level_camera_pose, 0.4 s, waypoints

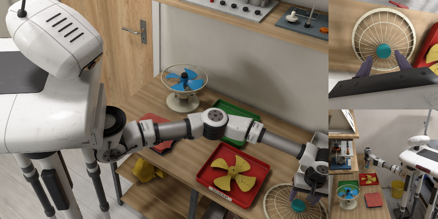R 504 973 560, 0 100 -1, -97 1 26, 63. Base. Camera 1059, 0 69 73, 100 0 0
R626743390500600499403501526063 B500500500

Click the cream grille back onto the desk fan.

R626752390500600499403501526058
